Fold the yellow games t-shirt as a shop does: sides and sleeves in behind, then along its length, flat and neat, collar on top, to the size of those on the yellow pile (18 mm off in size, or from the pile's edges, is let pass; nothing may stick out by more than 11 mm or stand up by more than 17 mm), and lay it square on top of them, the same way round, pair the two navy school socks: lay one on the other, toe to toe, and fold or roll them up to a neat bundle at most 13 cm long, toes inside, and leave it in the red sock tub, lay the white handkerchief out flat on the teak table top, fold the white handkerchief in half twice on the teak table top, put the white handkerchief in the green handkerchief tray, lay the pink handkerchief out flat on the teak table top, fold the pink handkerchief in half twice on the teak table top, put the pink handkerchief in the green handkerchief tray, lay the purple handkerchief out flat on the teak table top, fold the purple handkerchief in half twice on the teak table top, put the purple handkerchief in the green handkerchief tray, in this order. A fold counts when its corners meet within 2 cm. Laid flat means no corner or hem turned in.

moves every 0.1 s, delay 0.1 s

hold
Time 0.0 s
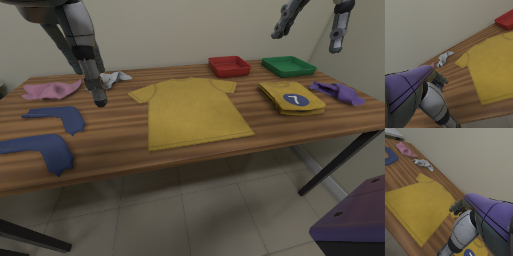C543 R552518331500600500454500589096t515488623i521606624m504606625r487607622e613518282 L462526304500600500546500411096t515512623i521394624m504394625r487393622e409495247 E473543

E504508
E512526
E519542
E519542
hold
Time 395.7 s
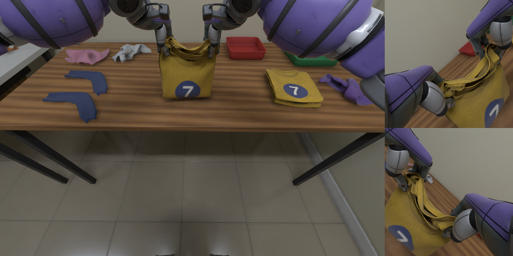C552 R513556372495599515473484595002t516538625i522555627m504555628r488547622e579530295 L478556372504599515474516405001t517457622i520439626m503442626r488449622e414520291 E500552

R500480505497499499500 L500480504497500501500i499530486
R500481503497499499500 L500481503497501501500
R500481502498500499500 L500481502498501501500
R500485501498500499500 L500485501498500501500
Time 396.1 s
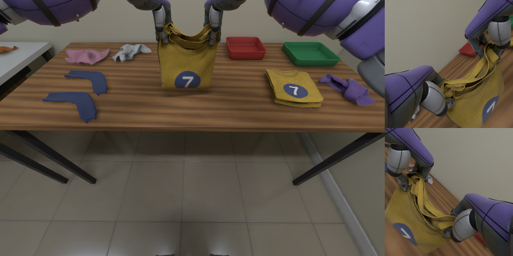C552 R513547374496599511472488595002t516538625i522555627m504555628r488547622e574524296 L478547374503599511473511404001t518457622i521439626m503442626r488449622e418516293 E500552

R500492500 L500493500t504465478m501516492
hold
hold
hold
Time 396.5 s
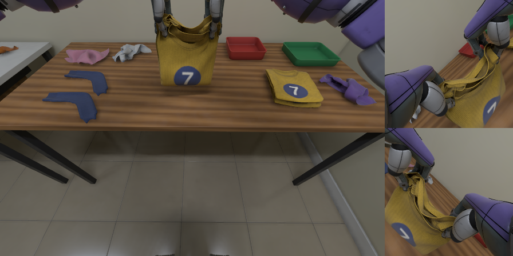C552 R513543374497600509472490596002t516538625i522555627m504555627r488547622e573522297 L478543374502600509473509404001t518457622i521439626m502443626r488449622e420514293 E500552

Lr500501500
hold
hold
hold
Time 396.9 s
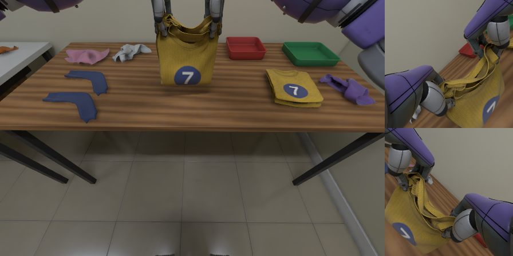C552 R513543375497600509472490596002t516538625i522555627m504555627r488547622e573522297 L478543374503600509473509404001t518457622i521439626m501443625r488449622e420514293 E500552

hold
hold
R500500494 L500500495
R501500488499500500500 L501500489e492495495
R502501482 L501500482499500500500
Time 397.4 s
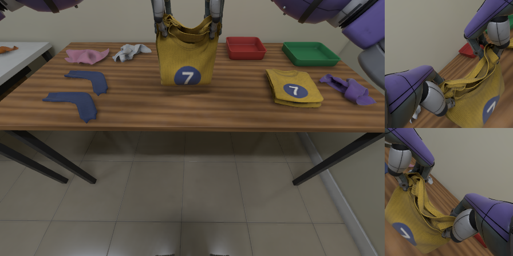C552 R513543374497600509472490595002t516538625i522555627m504555627r488547622e573522297 L478543374503600509473509404001t518457622i521439626m501443625r488449622e419514293 E500552

R502501477499500500500 L501501477
R502501473498500500500e518499492 L502501473498500499500
R502501469 L502501469
R503501467498500500500 L502500466498500500500
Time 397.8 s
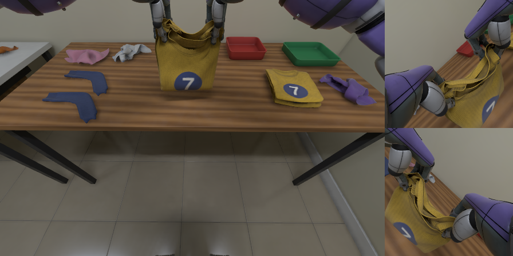C552 R514544364497600508472491596002t516538625i522555627m504555627r488547622e580522294 L479544364503600508473508404001t518457622i521439626m501443625r488449622e414512290 E500552

R503500465 L502500464
R503501464498500500500 L503501464498501500500e486496490
R502501463497500500500 L503502464497501499500e487496490
R502501466 L502502466e489496491
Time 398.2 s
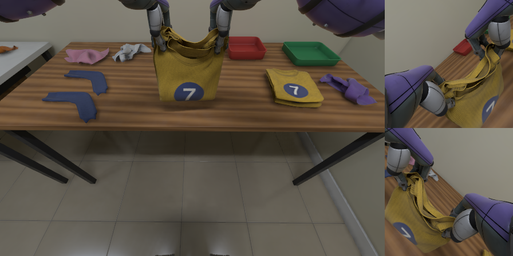C552 R515544349497600507472493596002t516538625i522555627m504555627r488547622e587523290 L480544349503600506473507404001t518457622i521439626m501443625r488449622e407512286 E500552

R503502469497500500500 L502502468498500500500
R502501472 L502500471498500500500
R502501475 L502501475
R501500480 L501501481
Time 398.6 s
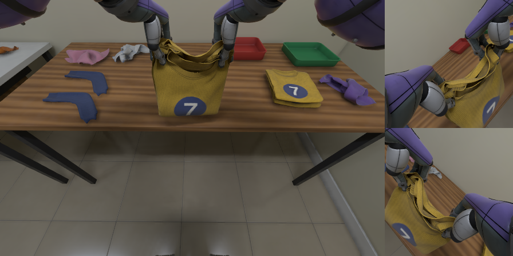C552 R516545336496600504473495596002t516538625i522555627m504555627r488547622e592523287 L481545336504600504473505404001t518457622i521439626m501443625r488449622e403512283 E500552

R501500486498500500500 L501501486499500500500
R501500492 L501500492
hold
R500500500 L500500500499500500500
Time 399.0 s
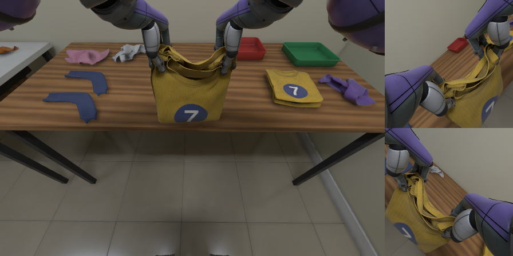C552 R516545329496600503472497596002t516538625i522555627m504555627r488547622e594523286 L482545329504600503473504404001t518457622i521439626m501443625r488449622e401511281 E500552

hold
hold
hold
hold
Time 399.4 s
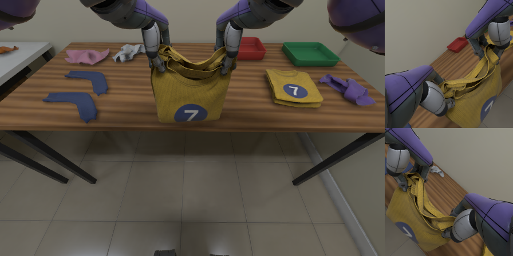C552 R516545329496600502472497596002t516538625i522555627m504555627r488547622e594523286 L482545329505600502473504404001t518457622i521439626m501443625r488449622e401511281 E500552

hold
B502497500
B503493499
B504489498
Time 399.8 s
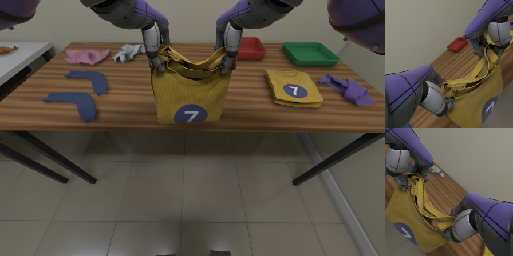C552 R516545329496600502472497596002t516538625i522555627m504555627r488547622e594523286 L482545329505600503473504404001t518457622i521439626m501443625r488449622e402511282 E500552

B505486497
B507483497
B509480497
B510477497
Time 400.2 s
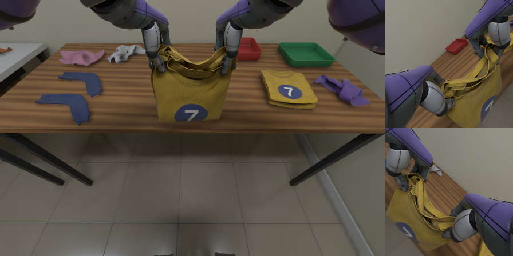C552 R516545329496600502472497596002t516538625i522555627m504555627r488547622e594523286 L482545329505600503473504404001t518457622i521439626m501443625r488449622e401511282 E500552

B511474496
B511471495
B512469495
B513467495
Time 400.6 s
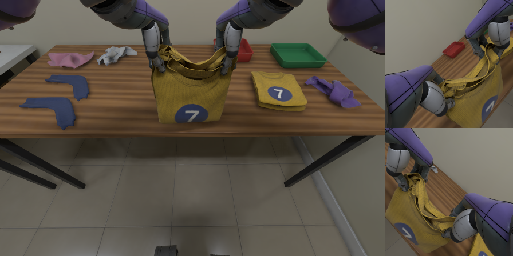C552 R516545329496600502472497596002t516538625i522555627m504555627r488547622e594523286 L482545329505600502473504404001t518457622i521439626m501443625r488449622e401511281 E500552

B514464494
B515463494
B516462494
B515462494
